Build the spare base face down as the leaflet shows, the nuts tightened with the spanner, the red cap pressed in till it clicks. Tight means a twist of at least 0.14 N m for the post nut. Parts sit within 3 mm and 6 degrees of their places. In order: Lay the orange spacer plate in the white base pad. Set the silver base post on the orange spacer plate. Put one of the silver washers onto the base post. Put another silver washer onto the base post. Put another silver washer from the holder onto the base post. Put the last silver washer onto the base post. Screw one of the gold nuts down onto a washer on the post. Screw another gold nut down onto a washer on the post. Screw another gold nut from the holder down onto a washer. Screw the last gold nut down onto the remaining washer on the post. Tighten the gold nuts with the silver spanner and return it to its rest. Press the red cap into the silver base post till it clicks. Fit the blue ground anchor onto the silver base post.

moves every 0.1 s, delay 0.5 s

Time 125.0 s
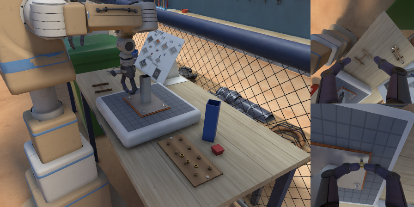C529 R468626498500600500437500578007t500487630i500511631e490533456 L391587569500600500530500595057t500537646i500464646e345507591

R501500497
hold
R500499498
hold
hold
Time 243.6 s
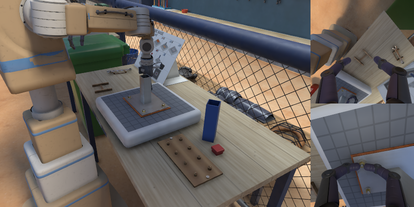C529 R490629510500600500530500405007t500487630i500511630e484537462 L391587569500600500530500595057t500537646i500464646e345507591

R499498498500454500500t500506500i500495500
R500498498500471500500t500501499i500498499
R500499498501494500500t500502498i500495497
R500499498501520500500t500504496i500492495
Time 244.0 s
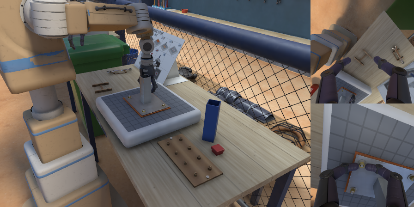C529 R490629510500600499579500438014t500484630i500514630e483535463 L391587569500600500530500595057t500537646i500464646e345507591

R500499498500540500500i500492495
R500499498500550500500t500506496i500491495
R500499498500550500500
R500499498500551500500t500506497
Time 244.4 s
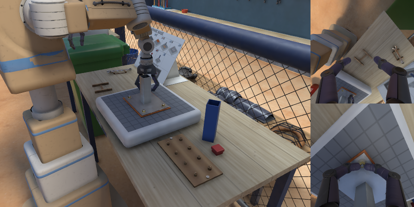C529 R489629510500600500599499486007t500488631i500512631e483531464 L391587569500600500530500595057t500537646i500464646e345507591

R500499498500548500500t500505498i500494497
R500499498500529500500t500502499i500498499
R500499498500506500500t500499500i500501500
R500499498500479500500t500496500i500503500
